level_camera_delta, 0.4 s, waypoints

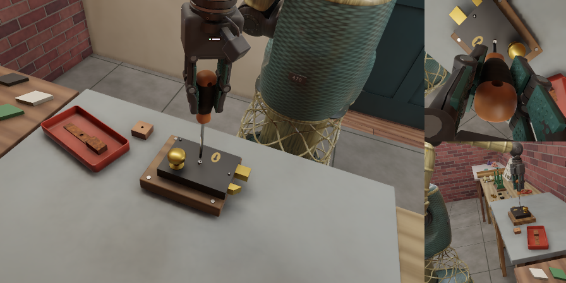R 13 312 424, -1 100 0, -98 -1 -20, 30. Camera 540, 6 70 71, 100 -8 0

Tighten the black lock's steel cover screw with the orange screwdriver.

R501498499500394500470
